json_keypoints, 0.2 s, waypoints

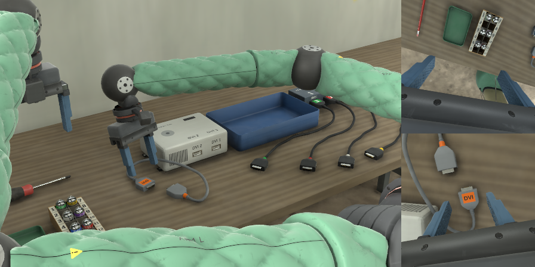R 717 275 64, -24 -5 -97, -19 98 0, 62. L 620 542 275, 0 0 -100, 0 -100 0, 110. Camera -217 787 682, 72 -53 -45, -60 -80 -3
{"right": {"points": [746.1, 281.0, 180.7, 725.0, 235.1, 64.4, 709.1, 315.2, 64.4]}, "left": {"points": [620.6, 542.2, 395.2, 620.4, 477.1, 275.2, 620.4, 607.1, 275.1]}}

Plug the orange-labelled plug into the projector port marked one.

{"right": {"points": [746.2, 281.4, 161.0, 725.1, 235.5, 44.8, 709.3, 315.6, 44.7]}, "left": {"points": [620.5, 542.5, 395.0, 620.4, 477.4, 275.0, 620.4, 607.4, 275.0]}}
